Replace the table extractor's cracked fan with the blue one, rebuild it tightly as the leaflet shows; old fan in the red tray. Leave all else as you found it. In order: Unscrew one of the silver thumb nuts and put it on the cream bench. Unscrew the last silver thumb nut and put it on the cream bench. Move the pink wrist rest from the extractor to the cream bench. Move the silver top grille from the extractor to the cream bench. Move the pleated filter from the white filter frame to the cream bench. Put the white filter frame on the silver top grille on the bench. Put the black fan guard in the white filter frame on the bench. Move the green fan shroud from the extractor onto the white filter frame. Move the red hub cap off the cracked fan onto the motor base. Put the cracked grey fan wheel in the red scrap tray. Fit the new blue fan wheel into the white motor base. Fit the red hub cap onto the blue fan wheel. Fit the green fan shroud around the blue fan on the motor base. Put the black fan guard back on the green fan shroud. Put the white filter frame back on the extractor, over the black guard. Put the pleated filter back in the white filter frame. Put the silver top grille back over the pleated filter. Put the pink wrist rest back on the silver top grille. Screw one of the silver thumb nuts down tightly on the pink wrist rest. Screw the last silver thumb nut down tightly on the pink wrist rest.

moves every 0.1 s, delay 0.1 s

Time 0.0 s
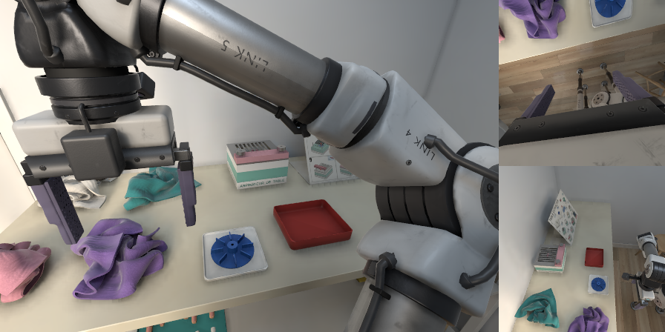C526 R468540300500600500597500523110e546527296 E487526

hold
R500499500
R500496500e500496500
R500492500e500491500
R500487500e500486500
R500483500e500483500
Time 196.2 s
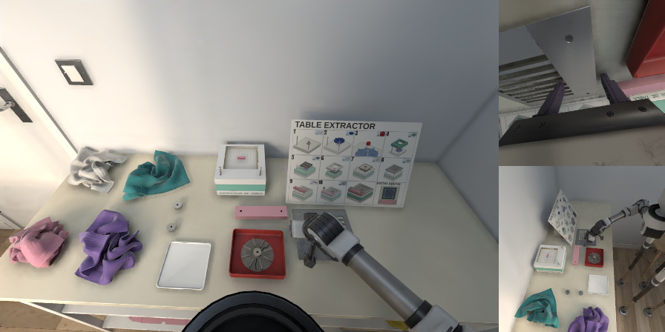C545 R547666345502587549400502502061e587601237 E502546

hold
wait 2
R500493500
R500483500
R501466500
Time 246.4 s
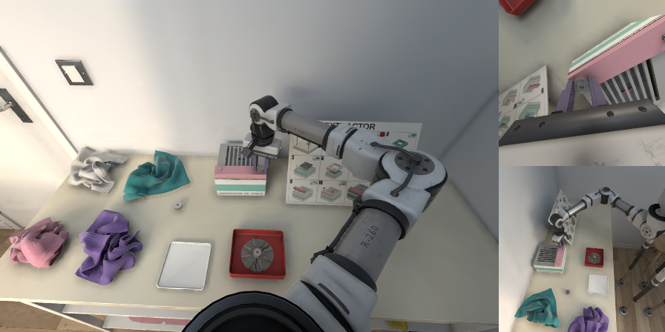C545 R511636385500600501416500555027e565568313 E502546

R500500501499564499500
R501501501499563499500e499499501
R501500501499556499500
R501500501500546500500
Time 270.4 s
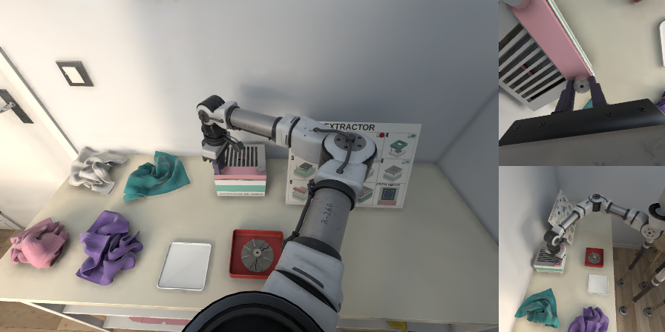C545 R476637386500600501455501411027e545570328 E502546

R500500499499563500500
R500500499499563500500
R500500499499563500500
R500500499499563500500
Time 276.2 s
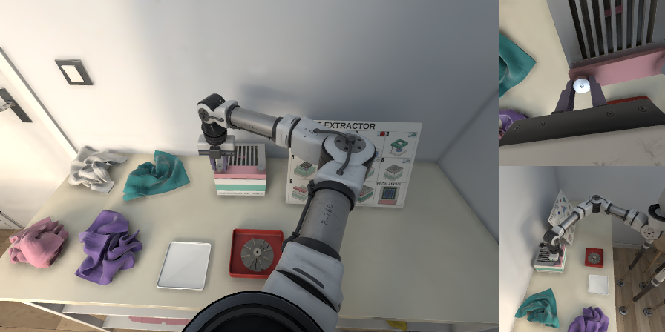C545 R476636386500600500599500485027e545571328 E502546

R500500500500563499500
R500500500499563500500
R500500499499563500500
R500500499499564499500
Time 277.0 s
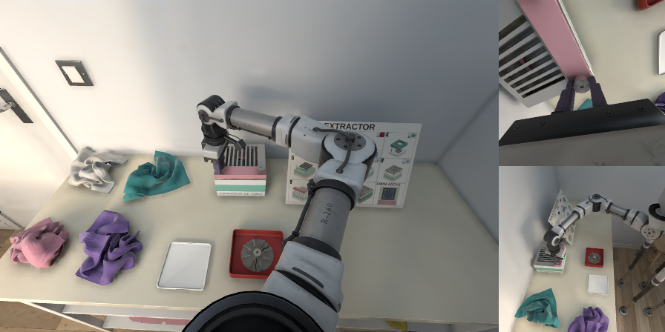C545 R476636386500600501465501406027e545570328 E502546

R500500499499563500500e500500500
R500500499499563500500
R500500499499564500500
R500500499499564500500
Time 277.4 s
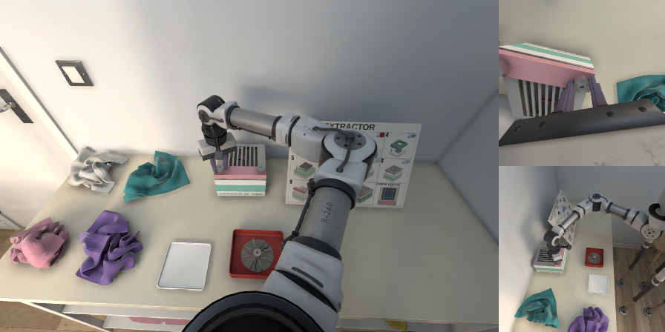C545 R476637386500600501405501468027e545569328 E502546

R500500499499563500500
R500500499499563500500
R500500499499563500500
R500500499499563500500
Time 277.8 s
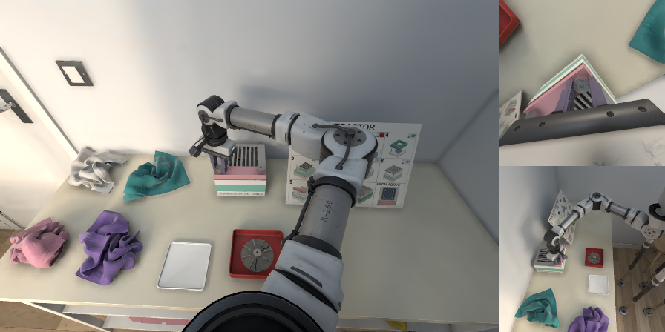C545 R476637386500600501416500554027e545567328 E502546

R500500499499563500500
R500500499499562500500e498499501
R500500499499555500500
R500500499499544500511
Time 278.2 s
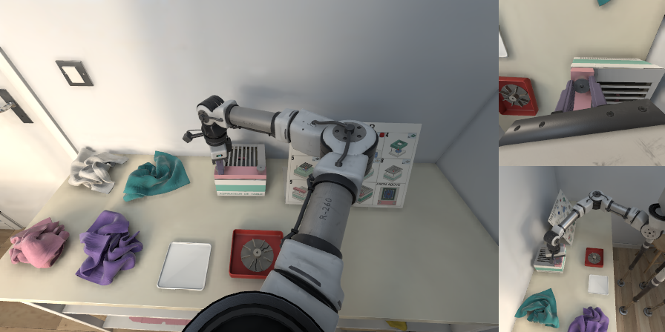C545 R476637386501600501488499599027e544565328 E502546

R500500499499527500500
R500500499499512501500
hold
R500500499499501500500
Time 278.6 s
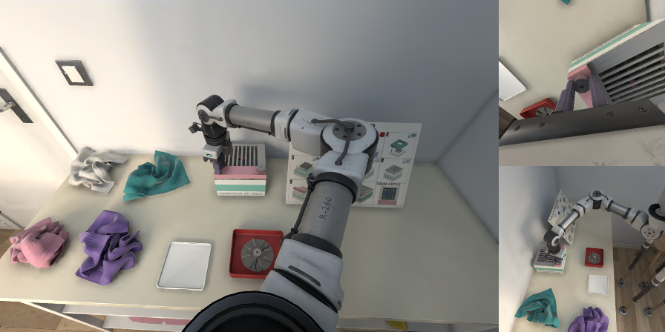C545 R476636386500600501531499595029e544564328 E502546

hold
R500500501500500500500
R500500501
R500500500
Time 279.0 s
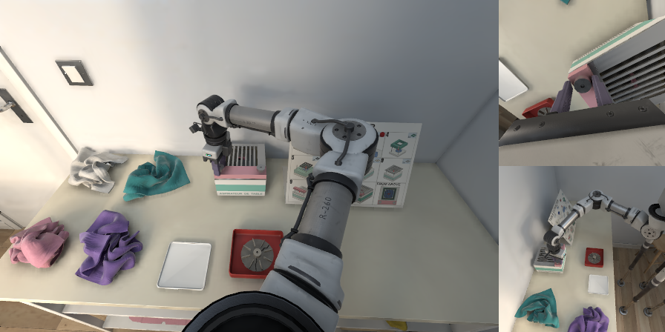C545 R476636386500600500532500595038e544564328 E502546

hold
hold
hold
R500500500500483500500
R500500500500465500500
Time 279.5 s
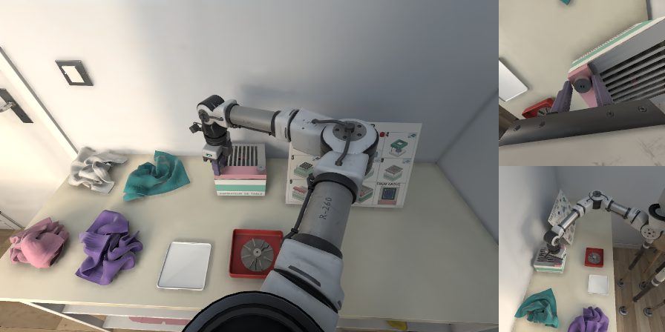C545 R476636386500600500530500595038e544564328 E502546

R500500500500450500500
R500500500500442500500
R500500500500438501500
R500500500500437501500
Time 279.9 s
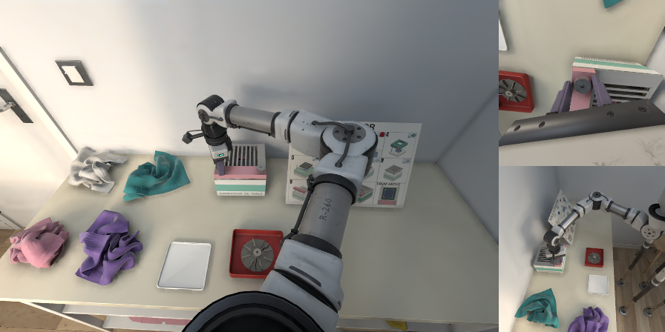C545 R476636386500600500449500586038e545566328 E502546

R500500500501437501500
R500500500501437500500
R500500500500437500500
R500500500500436500500
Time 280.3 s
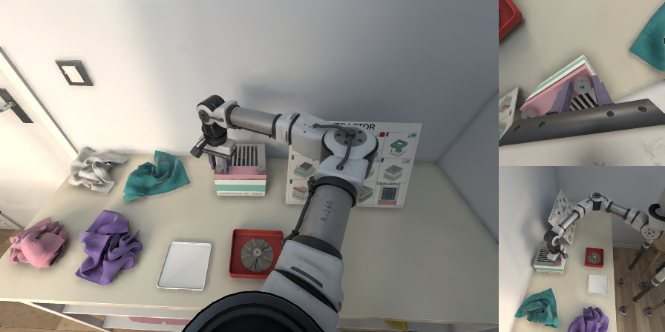C545 R476636386500600501403500526038e545568328 E502546

R500500500500436501500
R500500500500437501500
R500500500500437500500
R499500500501437500500
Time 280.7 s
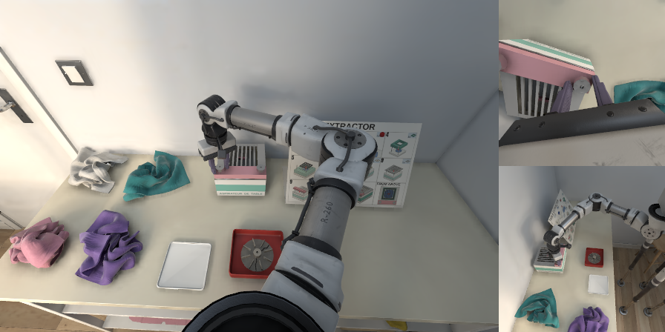C545 R476636386500600500419500441038e545569328 E502546

R499500500501437501500
R500500501500437501500
R501500501500437500500
R500500500500437500500
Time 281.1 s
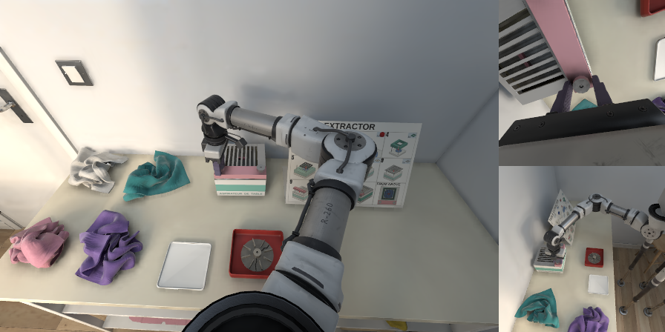C545 R476636386500600500495500400038e545570328 E502546

R500500499500437500500
R500500500500437500500
R500500500500437500500
R500500500500436501500
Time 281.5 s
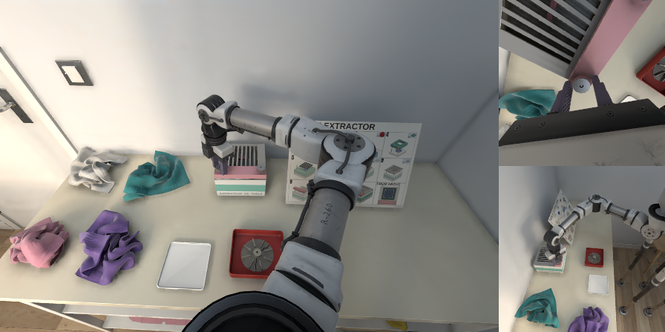C545 R476636386500600500574500433038e545571328 E502546

R500500500500436501500
R500500500500438500500
R500500500500445500500
R500500500500455500479
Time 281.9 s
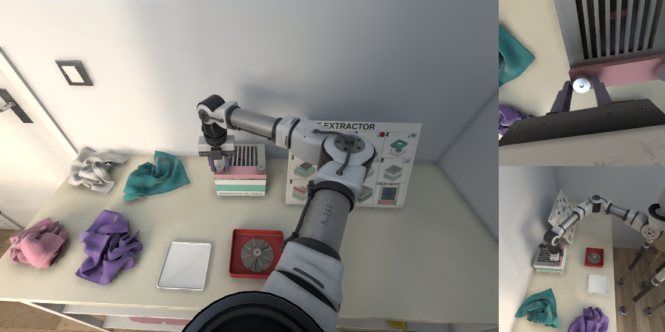C545 R476636386500600500599500514038e545572328 E502546

R500500500500473500500
hold
hold
hold
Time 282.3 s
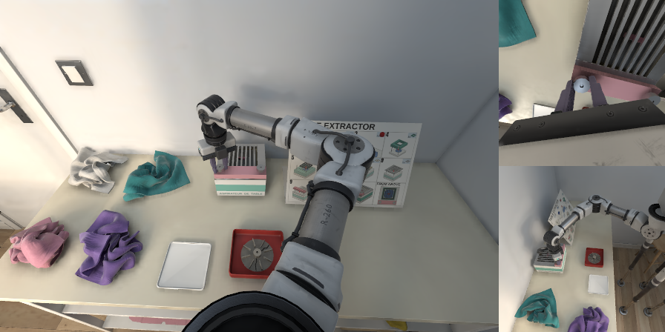C545 R476636386501600500589499545027e545572328 E502546

hold
R500500500500503500490
R500500500500516500500e500503500
R500500500500533500500
R499500500500548500500
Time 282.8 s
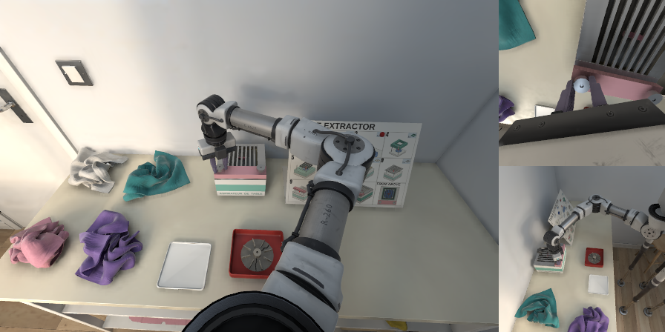C545 R476636386501600500593499538027e545572328 E502546

R500500500500558500500
R500500500500562500500
R500500500500563500500
R500500500500563500500e499501501
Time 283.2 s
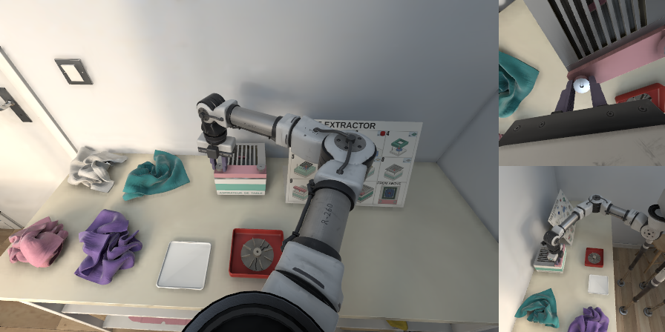C545 R476635386500600500593500464027e545571328 E502546

R500500500500564499500
R500500500500564499500
R500500500499563500500
R500500499499563500500
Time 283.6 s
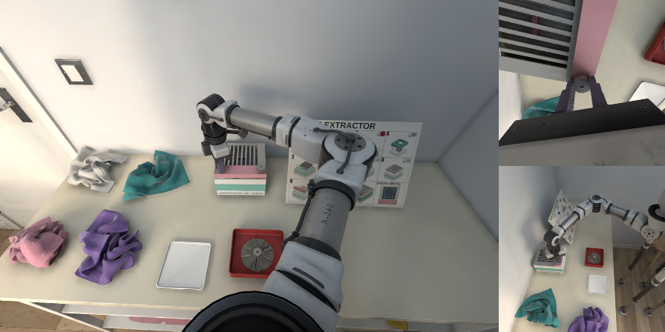C545 R476636386500600501530501405027e545571328 E502546

R501500499499563500500
R501500499499563500500
R501500499499563500500e499499501
R500500499499564500500
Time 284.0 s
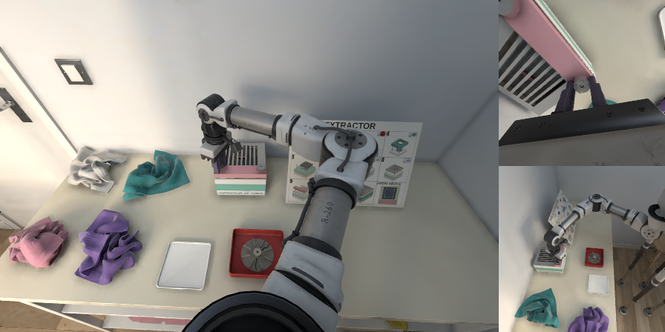C545 R476636386500600501436501423027e545569328 E502546

R500500499499564500500
R500500499499563500500
R500500498499563500500
R500500498499563500500
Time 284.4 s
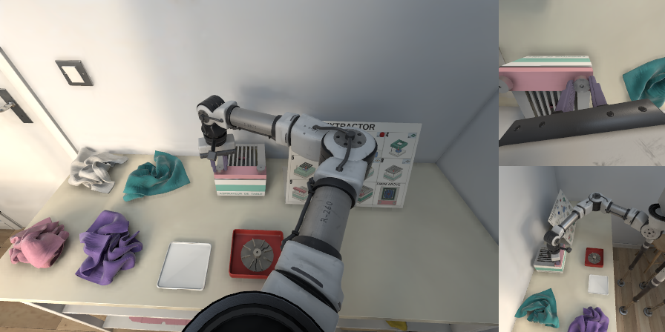C545 R476637386500600502401501490027e545568328 E502546

R500500498499563500500e500500500
R500500498499564500500
R500500498499563500500
R499500499499556501500
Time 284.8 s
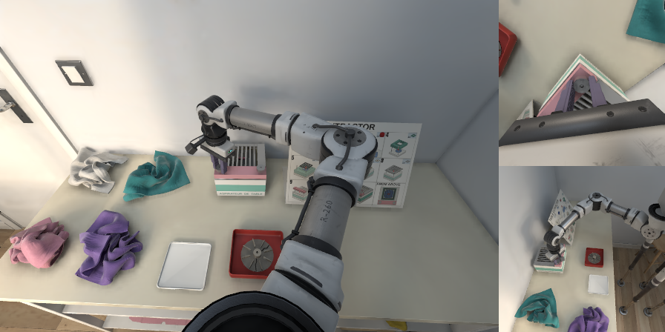C545 R476637386501600501429499570027e545568328 E502546

R499500499499546501500
R500500499499529500500
R501501499499513500490
R501500499499504500490
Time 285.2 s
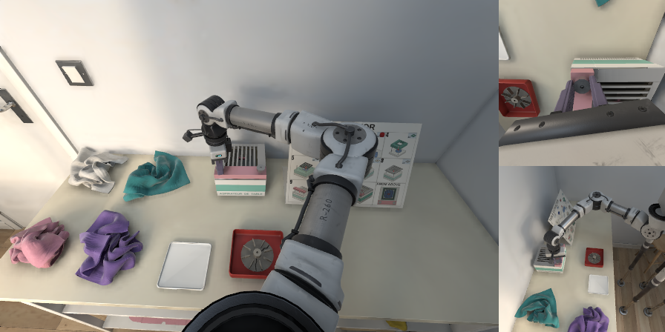C545 R476637386500600501482499598028e545566328 E502546

R500500499500502500490
hold
hold
hold
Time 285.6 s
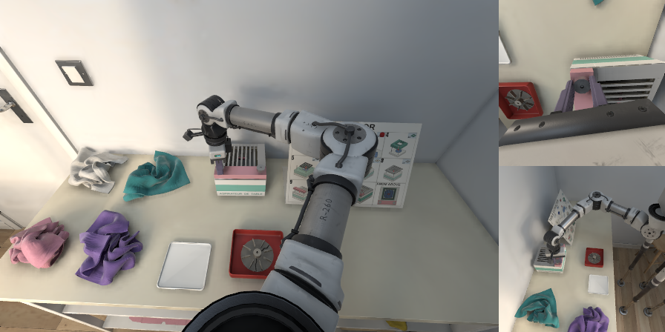C545 R476637386500600501485499599028e545566328 E502546

hold
hold
R501500499500501500510
hold
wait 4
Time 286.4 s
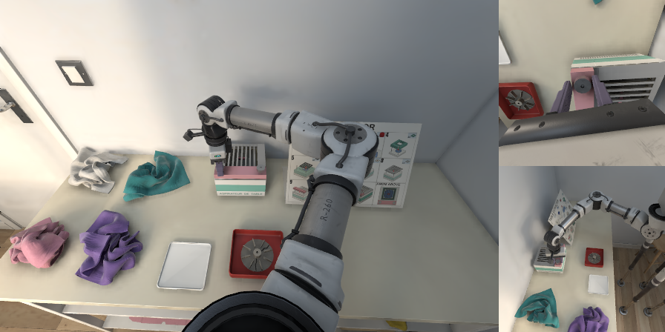C545 R476637386500600501486499599038e545566328 E502546

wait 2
R500490500
R500478500500500500522
R501467496
R502464490
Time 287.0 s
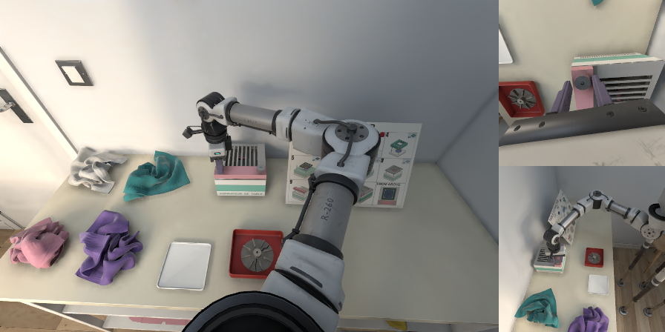C545 R476633386500600501486499599038e545564328 E502546

R504465481
R505469474
R505476475
R504483480
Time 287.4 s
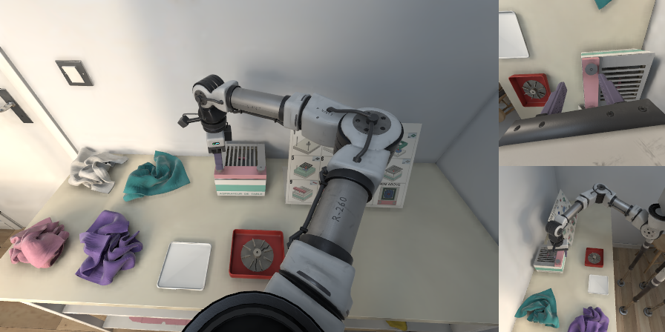C545 R477619379500600501486499599060e549556324 E502546

R502492489
hold
hold
hold
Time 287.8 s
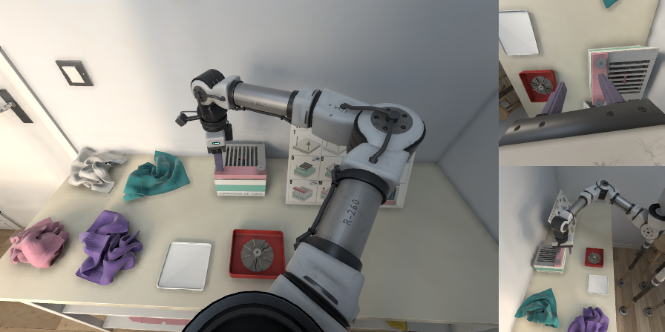C545 R478614373500600501486499599060e552553321 E502546

hold
hold
hold
hold
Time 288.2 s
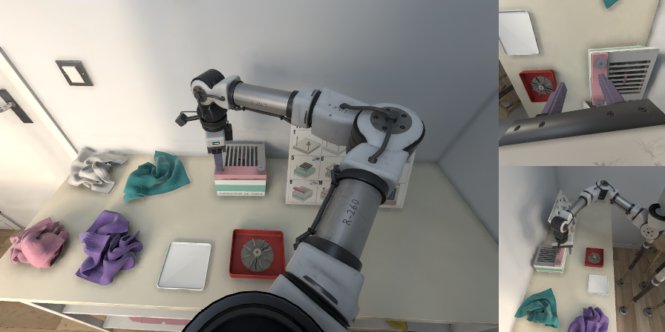C545 R478614373500600501486499599060e552553321 E502546

hold
hold
hold
hold
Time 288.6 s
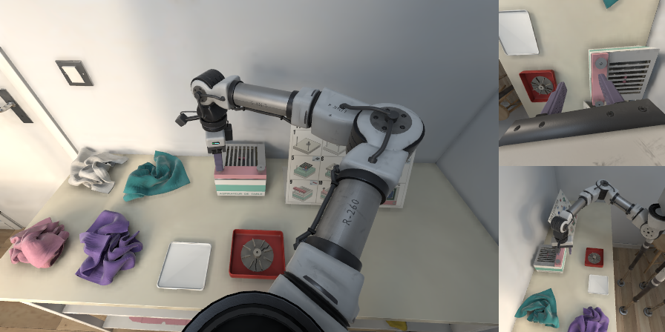C545 R478614373500600501486499599060e552553321 E502546

done
